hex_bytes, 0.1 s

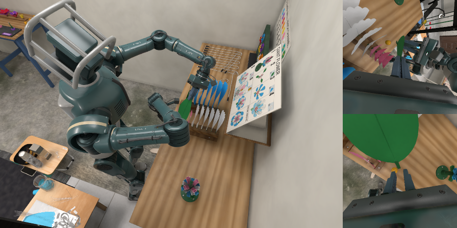R -13 894 593, 42 91 -4, 46 -25 -85, 20. L 78 788 682, -43 77 -46, -78 -58 -23, 1. Base. Camera 1877, -3 81 59, 100 3 0

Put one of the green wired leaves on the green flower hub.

805804808800800800D1480A80780A800800800FFE800800800
